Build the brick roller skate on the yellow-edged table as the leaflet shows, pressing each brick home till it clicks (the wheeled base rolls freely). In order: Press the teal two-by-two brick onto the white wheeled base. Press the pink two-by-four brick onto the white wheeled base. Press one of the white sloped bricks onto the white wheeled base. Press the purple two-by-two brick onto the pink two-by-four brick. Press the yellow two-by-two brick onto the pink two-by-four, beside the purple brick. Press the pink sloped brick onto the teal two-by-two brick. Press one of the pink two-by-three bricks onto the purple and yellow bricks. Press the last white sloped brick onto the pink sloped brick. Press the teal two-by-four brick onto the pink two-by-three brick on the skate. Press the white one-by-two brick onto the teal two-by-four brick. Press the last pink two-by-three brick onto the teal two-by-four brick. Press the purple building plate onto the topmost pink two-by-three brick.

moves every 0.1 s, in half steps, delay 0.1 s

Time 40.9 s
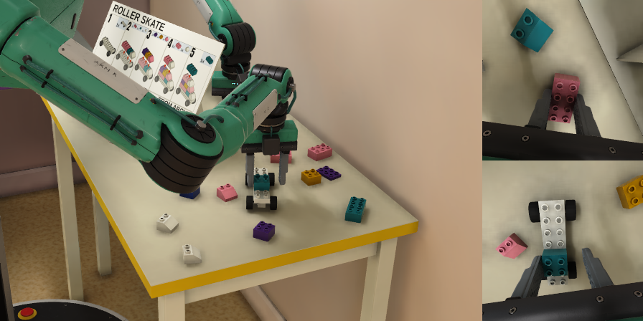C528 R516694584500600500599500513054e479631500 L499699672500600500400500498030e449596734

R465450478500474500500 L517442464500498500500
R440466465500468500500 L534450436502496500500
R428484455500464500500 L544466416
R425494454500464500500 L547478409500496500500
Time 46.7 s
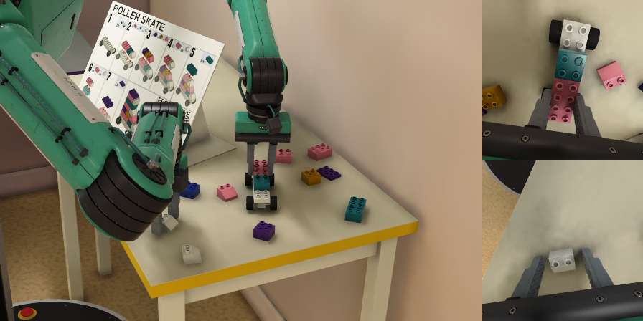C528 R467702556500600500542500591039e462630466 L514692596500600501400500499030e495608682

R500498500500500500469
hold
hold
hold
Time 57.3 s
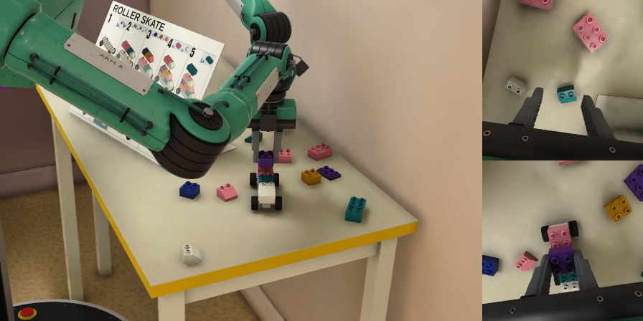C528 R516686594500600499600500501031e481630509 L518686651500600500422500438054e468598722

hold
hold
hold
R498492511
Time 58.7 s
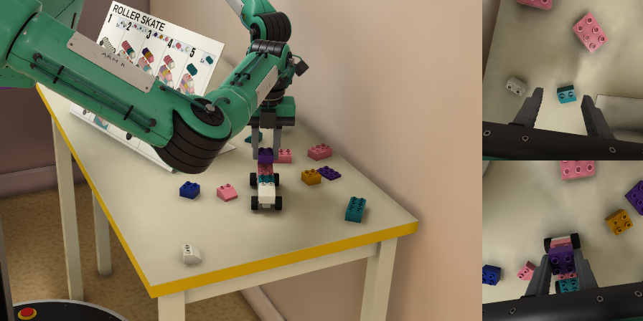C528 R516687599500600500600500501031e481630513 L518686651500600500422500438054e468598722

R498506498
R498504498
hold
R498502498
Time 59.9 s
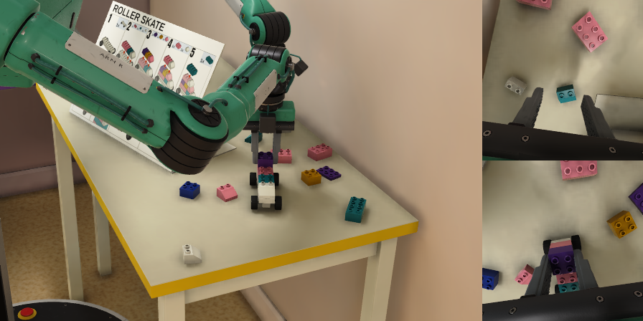C528 R516689599500600500600500501031e481631514 L517686651500600500422500438054e468598722

hold
hold
hold
hold
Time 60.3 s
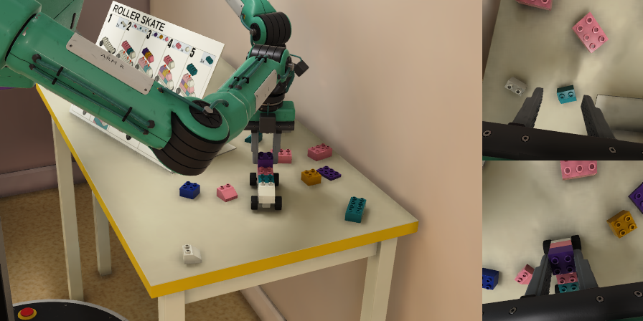C528 R516689599500600500600500501031e481632514 L518686651500600500422500438054e468598722

hold
R499502496500500500512
hold
R498498498
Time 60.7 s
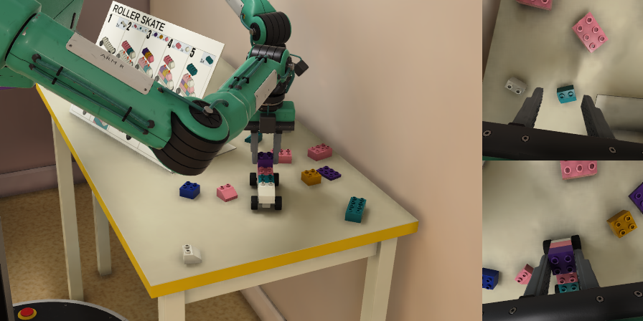C528 R516690598500600500600500501043e481632513 L518686651500600500422500438054e468598722

R496490499500498498500
R498468500500494498500
R506450501500488500500e519468502
R536454505500482500500
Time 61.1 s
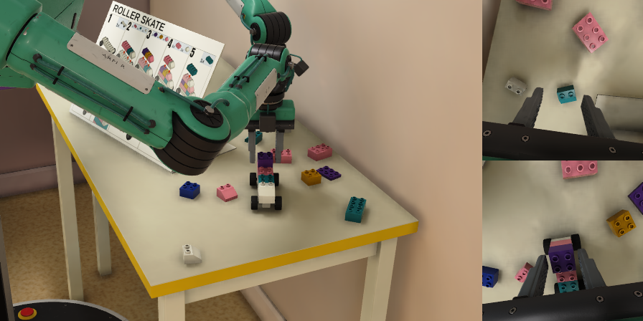C528 R516686599500600500600500504043e482628513 L518686651500600500422500438054e468598722

R566470511500476500500
R581492518500474500500
R583512518500474500500
R575536516500472498500
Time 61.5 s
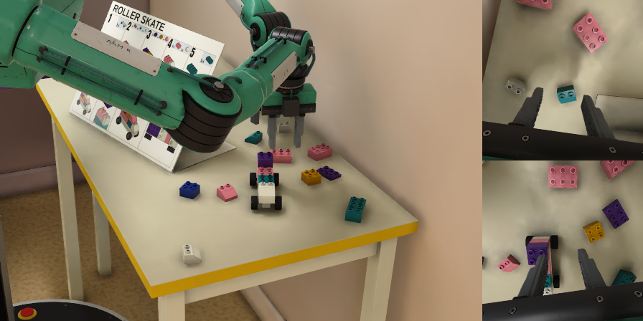C528 R531682602500600500598500521043e486622523 L518686651500600500422500438054e468598722

R562554512500472498500
R536558507500474498500
R513548502500476498500
R500528498500484498500
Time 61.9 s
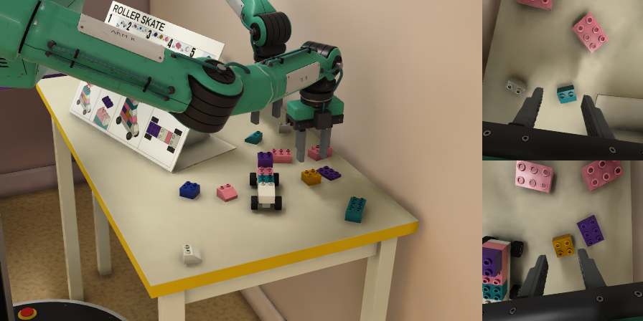C528 R542692604500600499592501540043e485622533 L518686651500600500422500438054e468598722

hold
hold
hold
R498512498
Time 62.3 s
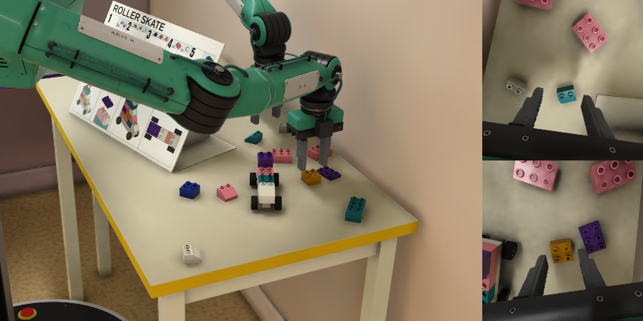C528 R542695604500600499590500544043e485623533 L518686651500600500422500438054e468598722

R495524497502502500500
R495530497
R497526496
R498518500
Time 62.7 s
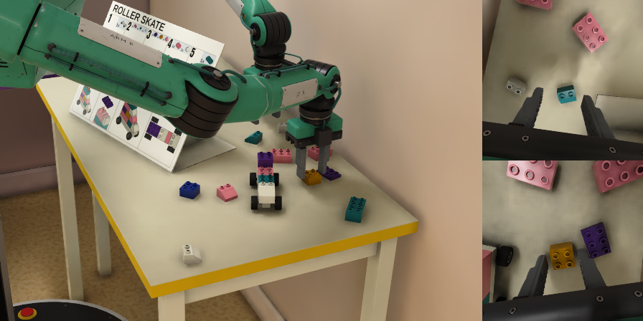C528 R541701604500600500590500543043e483626534 L518686651500600500422500438054e468598722

R498510498
hold
hold
R498498498
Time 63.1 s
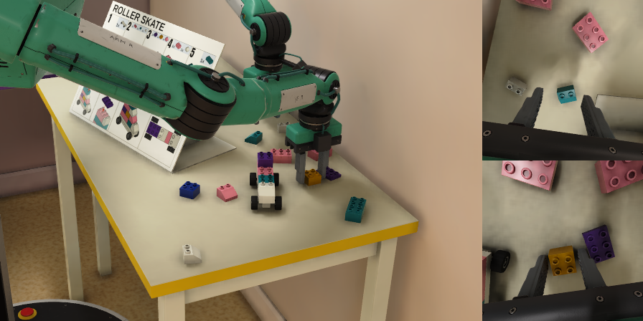C528 R541702604500600500590500543043e483626534 L518686651500600500422500438054e468598722

hold
R498498498500500500460
R498498498500500500460
R498498498500500500460
R498498498500500500490
R498492498500502500490
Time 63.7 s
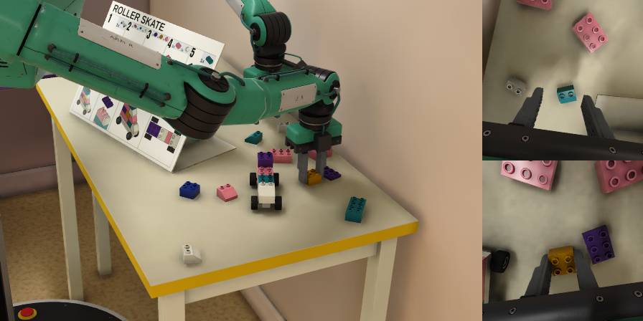C528 R541702604500600500590500543031e483626535 L518686651500600500422500438054e468598722

R498470498500506500490
R495442497500512500500
R484416489500520500500e517472464
R468406482500524500500e518470447
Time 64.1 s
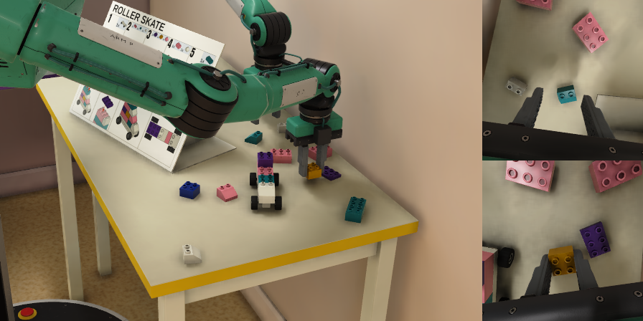C528 R541694604500600500593500537031e485623530 L518686651500600500422500438054e468598722

R445420468500524500500
R424442458500526502500
R411464451500526502500
R409482451500526502500
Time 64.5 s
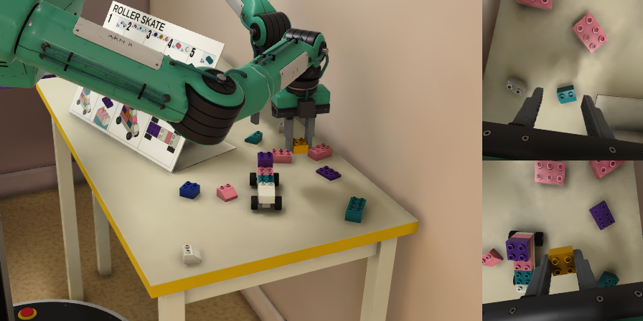C528 R529679597501600500598499519031e485623513 L518686651500600500422500438054e468598722

R427508464500526502500
R457524478500524502500
R480522492500514502500
R493508497500506500500
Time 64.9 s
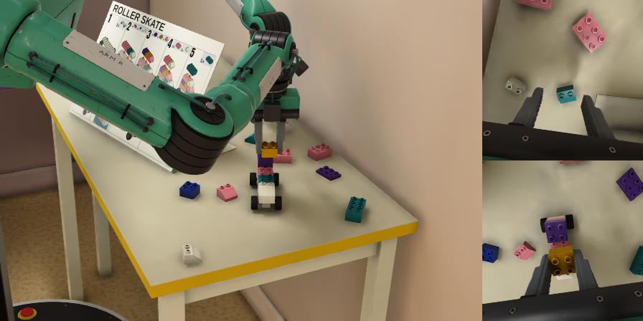C528 R516681591500600500600500502031e482628505 L518686651500600500422500438054e468598722

hold
hold
hold
R498510498
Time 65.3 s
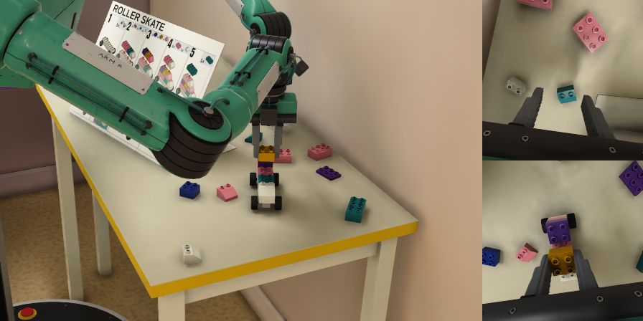C528 R516682591500600500600500501031e482628505 L518686651500600500422500438054e468598722

R498520498500498500500
R498526498
R498522500
R496516503
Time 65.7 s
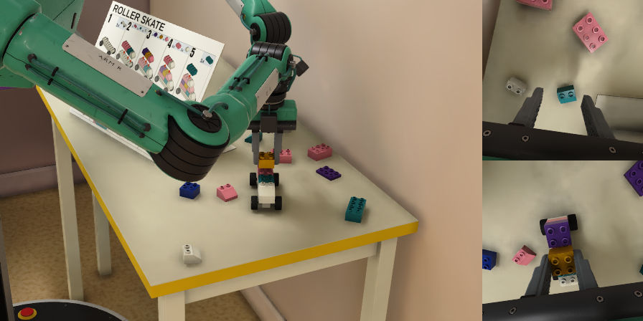C528 R516687591500600499600500501031e480630506 L518686651500600500422500438054e468598722

R498510500
R498506498
hold
R498500498
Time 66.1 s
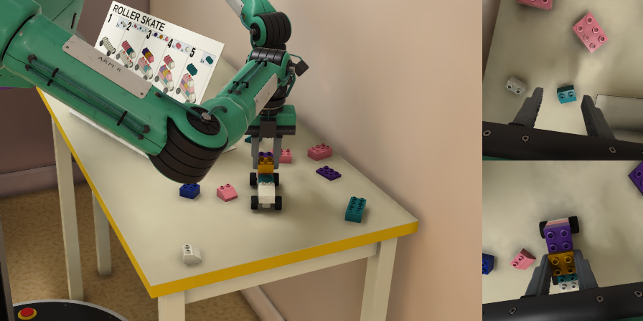C528 R516688591500600499600500501031e480631506 L518686651500600500422500438054e468598722

R500502498
R500510498
R500518498
R500524498
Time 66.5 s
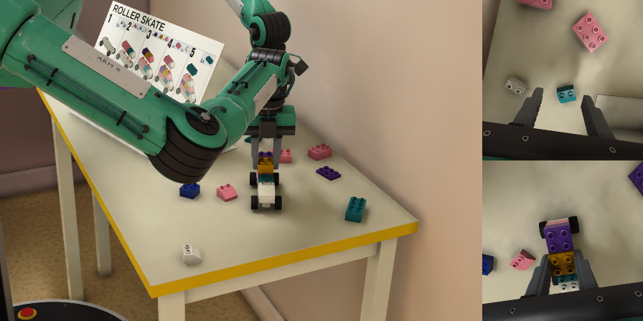C528 R516689591501600500600499502031e480631506 L517686651500600500422500438054e468598722

R499528496
R497528495
R497522496
R497514495
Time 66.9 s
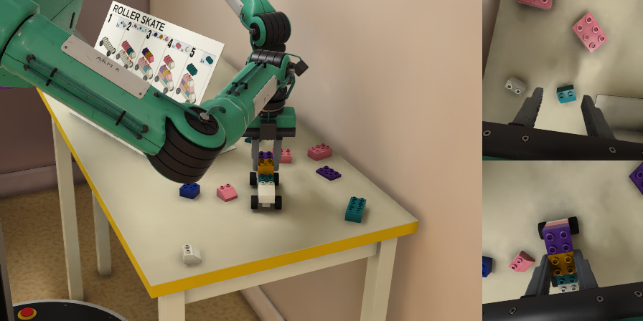C528 R516690591500600499600500501031e480631507 L517686651500600500422500438054e468598722

R497508495
R497506496
hold
hold
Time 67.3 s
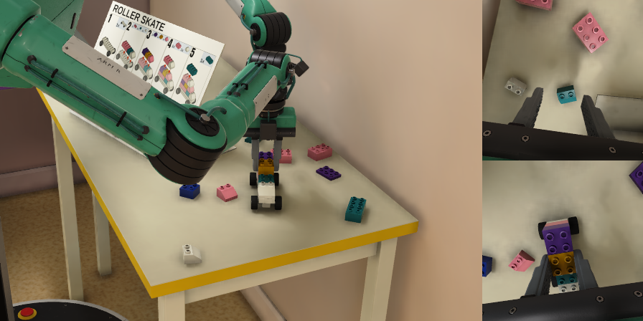C528 R516690591500600499600500501031e480632507 L518686651500600500422500438054e468598722

hold
R497504496500500500524
R497502496e504494499
R498498498
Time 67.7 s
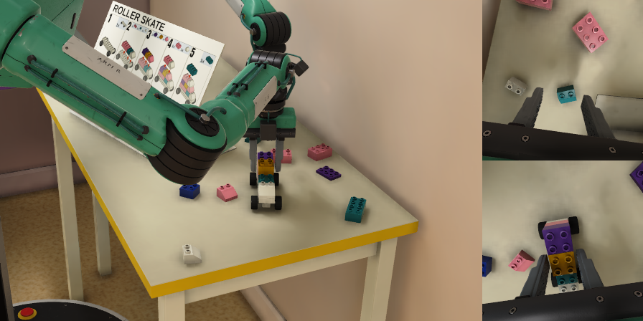C528 R516690591500600499600500501055e480631506 L518686651500600500422500438054e468598722

R498488498 L497498496500496500500
R496470499500492500500 L502498487500484500500
R493450497500484500500 L505502476502470500500
R474444493500474500500 L511504465502462500500e527510474
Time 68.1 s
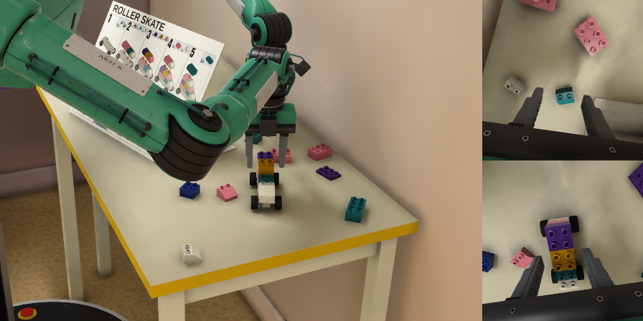C528 R516684591500600499600500507055e482628505 L518686648500600500429500429054e469599721

R450454485500466500500 L515506460500460500500e531512469
R429484484500462500500 L514504456500460498500e530514467
R423520481500462500500 L512506457500460498500e528516468
R429550484500462500500 L514506456500460500500
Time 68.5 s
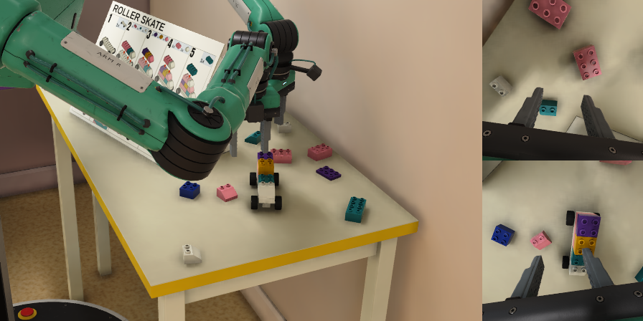C528 R503681588501600500594500533055e481627499 L522688640500600500453500412054e475602714

R446564486500462500500 L516506458500462500500
R470562494500462500500 L516510458502462500500
R487548496500464500500 L513512461502460500500
R496526499500478500500 L507514472500460500500
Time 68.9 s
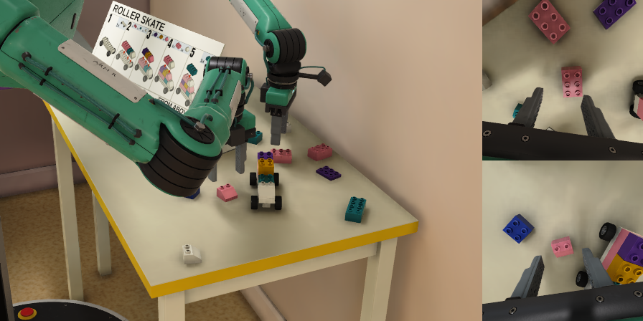C528 R496693586501600500582500558055e478631496 L525690631499600501481500402054e481606707

R498508498500492500500 L503514483500464498500
L501508494500478498500
hold
hold
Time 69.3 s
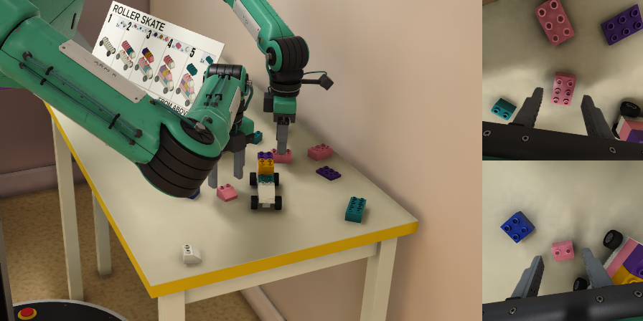C528 R496695586501600500580500561055e478631496 L526692629499600500498500400054e481608706

L498498498500500500500
R500500498
R500510500
R498522500500502500500
R498528500
R500528500
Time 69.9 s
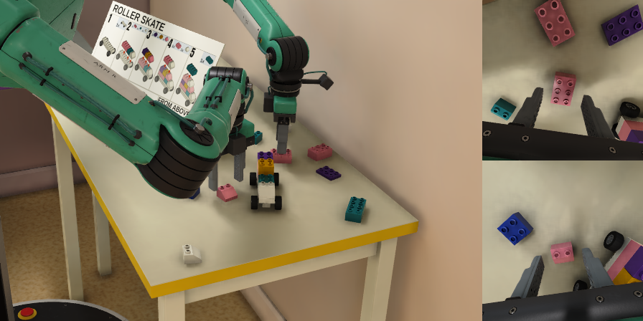C528 R496698587500600500580500560055e477633497 L526692629499600500498500400054e481608706

R498520498
R498512498
hold
hold
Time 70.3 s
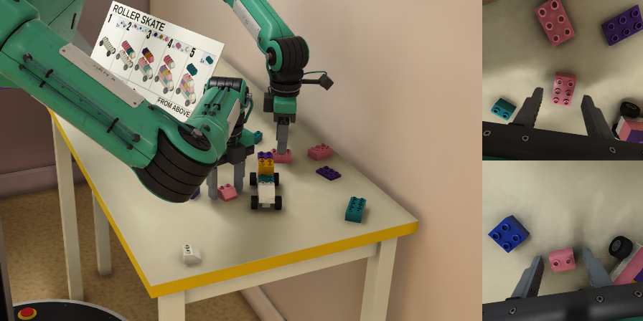C528 R496702587500600500580500560055e476634498 L526692629499600500498500400054e481608706

hold
R498498498500500500460
R498498498500500500460
R498498498500500500460
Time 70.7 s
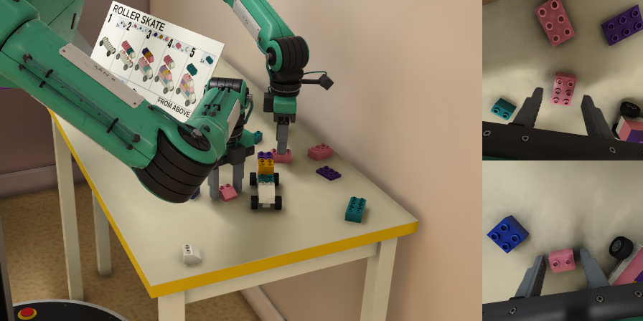C528 R496702587500600499580500560031e476634498 L526692629499600500498500400054e481608706

R498498498500500500469
hold
hold
R500486498500504500500
R500462498502512500500
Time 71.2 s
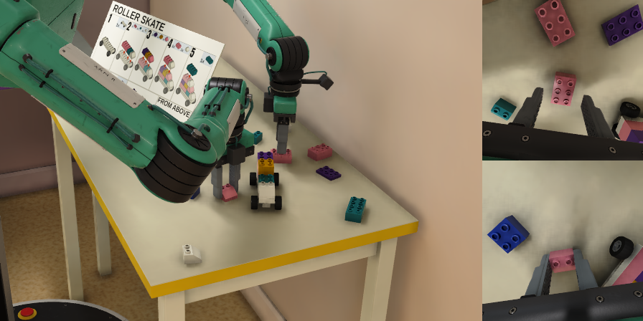C528 R496701587500600499581500559030e476634498 L526693629499600500498500400054e481608706

R502438498502522500500
R505424497500530500500
R522424496500536500500
R542434494500538500500
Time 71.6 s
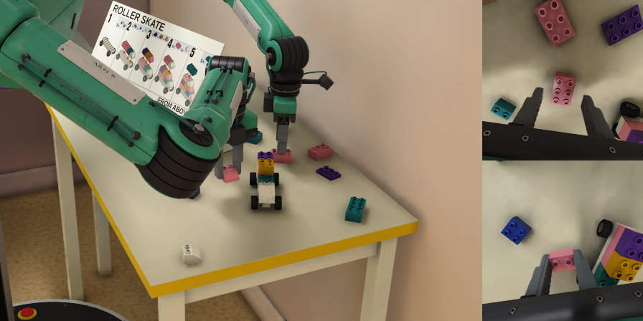C528 R498687586501600500591500541030e478630496 L526692629499600500498500400054e481608706

R561450490500538500500
R573470489500536500500
R569490490500538500500
R547506493500538500500e504498511
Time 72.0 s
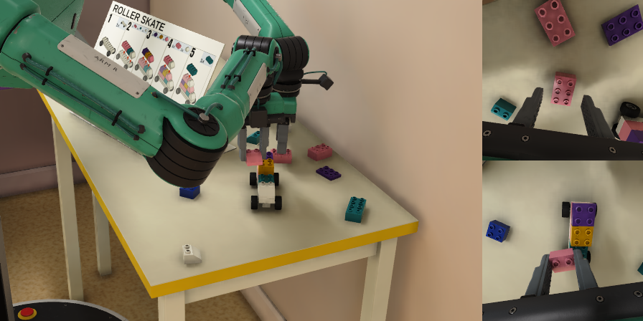C528 R513680585500600500599500514030e481627498 L526693629499600500498500400054e481608706

R525510495500528500500
R509504496500514500500
R500502498
hold
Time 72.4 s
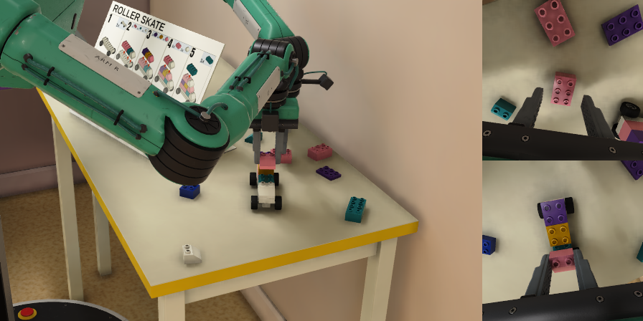C528 R516682584500600499600500500030e481628499 L526692629499600500498500400054e481608706

hold
hold
R498506498 L498502498
R498516498500498498500 L497506496
R498524498 L497510496
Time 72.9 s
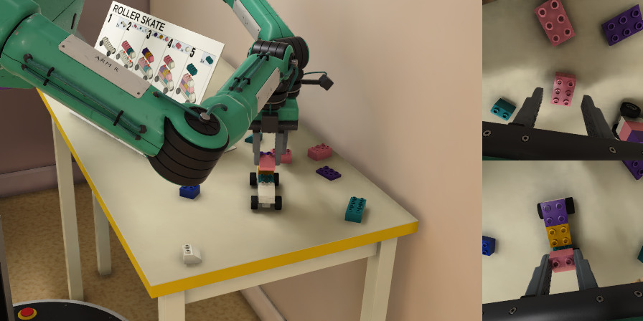C528 R516683584500600499600500501030e480628499 L526693629499600500498500400054e481608705

R498524500 L500508498
R498516502 L500508498
R498508500 L498508498
R498504498 L498508498
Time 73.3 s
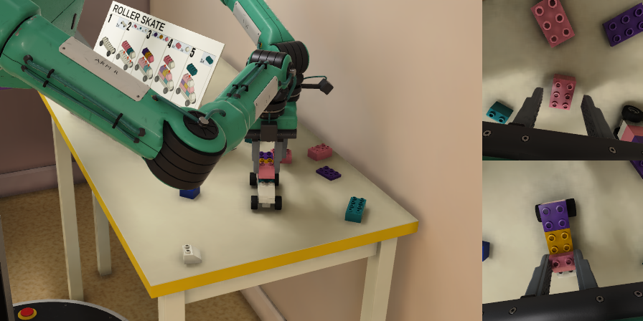C528 R516688585500600499600500502030e480630500 L526696629499600500498500400054e481610705

R498504498 L498508498
L498508498
R498502498 L498508498
R498508498 L498506498
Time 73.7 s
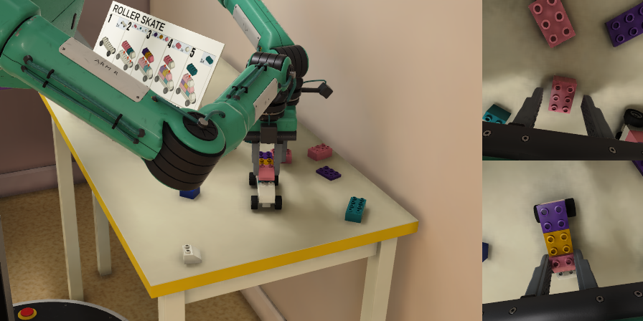C528 R516688585500600499600500502030e479630500 L526698629499600500498500400054e481610704

R498516498 L498506498
R498522498 L500506498
R498522498
L500502500
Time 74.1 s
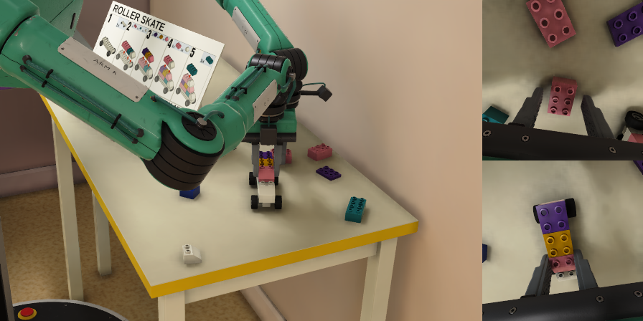C528 R516689585500600499600500502030e479631501 L526699629499600500498500400054e481611704

L500502500
R499514494
R499508494 L500500498
R497506496
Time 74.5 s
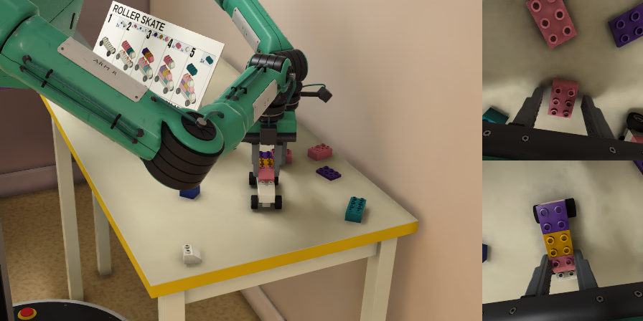C528 R516689585500600499600500502030e479631501 L526700629499600500498500400054e481612704

hold
hold
R497504496502500500524 L498498498502500500460
R497502496 L500498498502500500460
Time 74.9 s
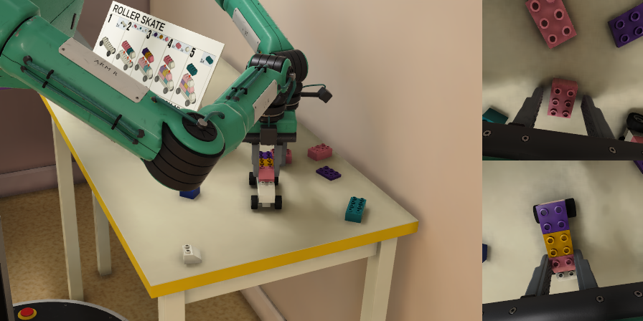C528 R516689585501600499600499502034e479631500 L526700629499600500498500400054e481612704

R498500498 L500498498500500500460
R496496499 L498494498500502500467
R498474498500492500500 L498472498500508500500
R497450495500484500500 L498450498500514500500
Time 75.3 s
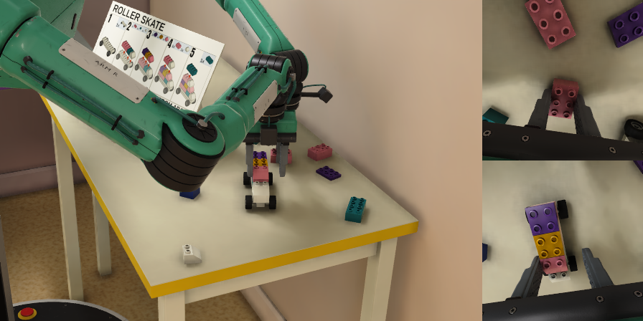C528 R516688585500600499600500504054e479630500 L526698629499600500495500400031e482611704

R488446482500474500500 L498448498500522500500
R478458470500468500500 L497458496500528500500e507474503
R472476461500464500500 L496462491500532500500
R470490453500462500500 L495464487500534500500
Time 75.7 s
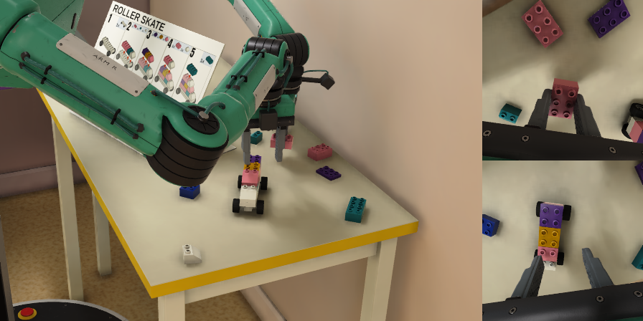C528 R512679579500600500597500526054e480625493 L526688628500600500476500403031e482605705

R467500449500462500500 L493468485500532500500
R466504452500464500500 L492468481500532500500
R466508452500464500500 L491470477500532500500
R468510451498464500500 L491474473500532500500
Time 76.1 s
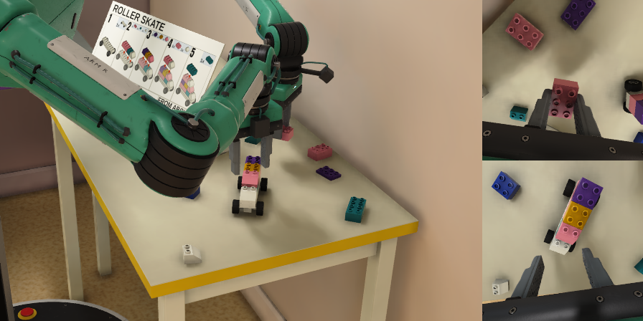C528 R506680569500600500586500551054e476624482 L525682625500600501454500411031e484602705

R468510451498462500500 L488478470500532500500
R468512453500462500500 L488482470500532500500
R468512453500464500500 L487484468498532500500
R466514454500464500500 L487486466498534500500
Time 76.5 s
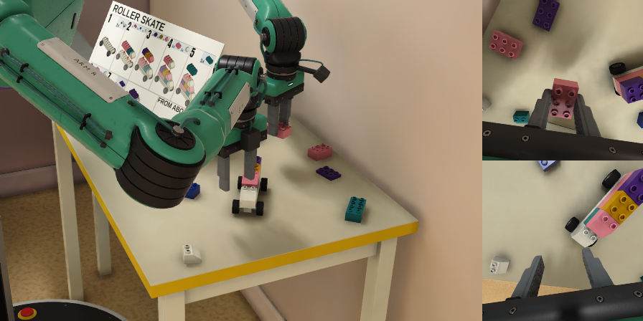C528 R499682559500600500569500573054e472622471 L523678618500600500434500425031e487601701

R466514454500464500500 L487488468500534500500
R468514453500464500500 L485490468500532500500e519490474
R468514453500464500500 L485492466500532500500e519492472
R468514453500462500500 L487492466500532500500
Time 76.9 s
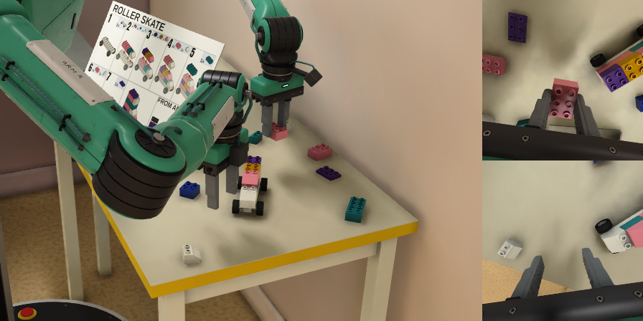C528 R493685549500600500547500588054e466620461 L520676611500600500417500444031e490599697

R468514453498462500500 L487494466500532500500
R468514453498464500500 L487494466500532500500
R469516455500464500500 L487496466500534500500
R469516455500464500500 L487500466500532500500
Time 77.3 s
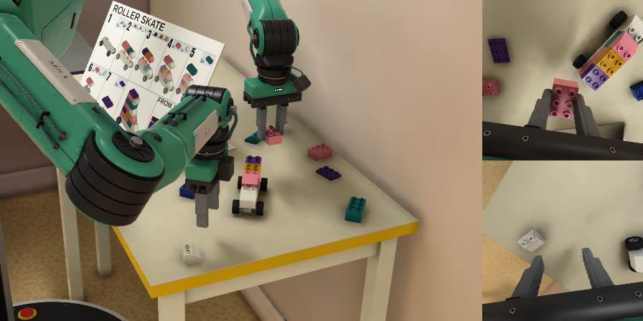C528 R486689539500600500521500598054e459617453 L518675604500600501406500465031e493599691

R469518455500462500500 L486508470500532500500
R471518459500464500500 L489516476498532500500
R478520470500464500500 L493518485498534500500
R486518482500466498500 L497516495500530500500
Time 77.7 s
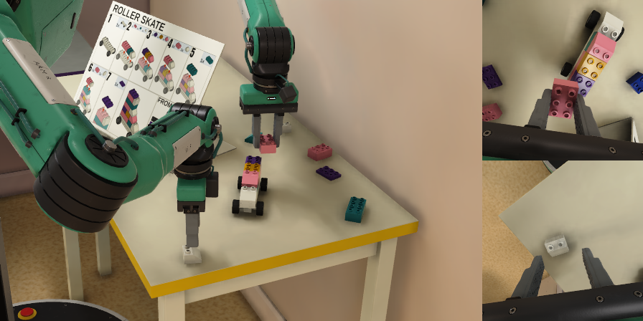C528 R481693531500600501493499600054e453614446 L516678598500600500401500489031e495601686

R492510491500478498500 L498508500500518500500
R496502499500492500500 L498502500
hold
hold
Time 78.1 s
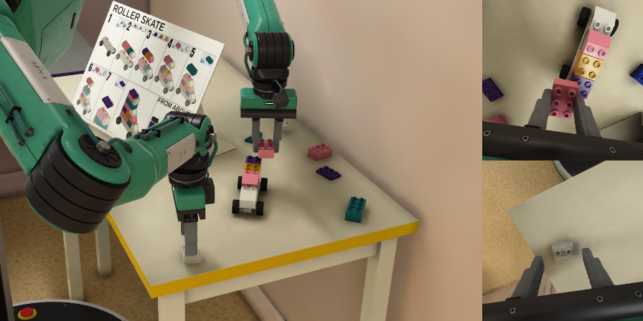C528 R480695529500600501483499599054e452614445 L516680598500600500400500497031e495601686

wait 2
L498498502
R501498504 L499498504
hold
L498498502500502500500
hold
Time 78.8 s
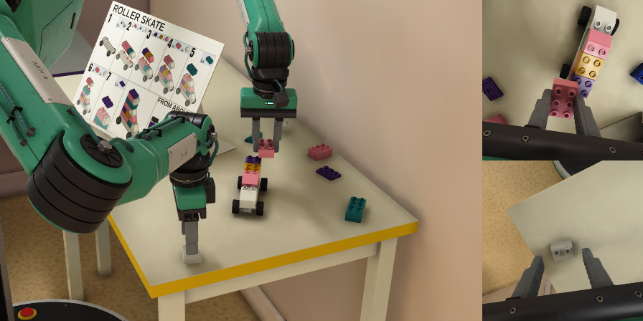C528 R480695530500600501483500599054e452614445 L516680599500600500400500497031e495601686

hold
L481492487500506498500
L466488474500514498500
L466496472500518500500
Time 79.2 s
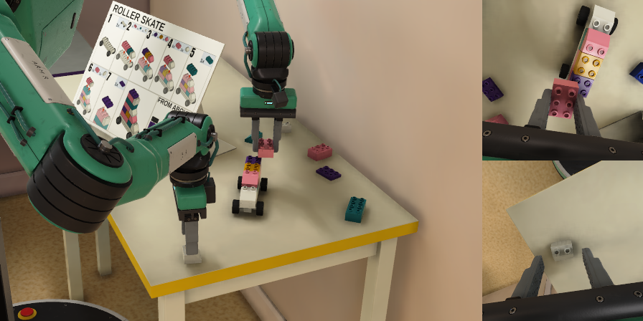C528 R480695530500600501483500599054e452614445 L513679597500600500400500501031e496601685

L473508479500516502500
L484508489500510500500
hold
hold
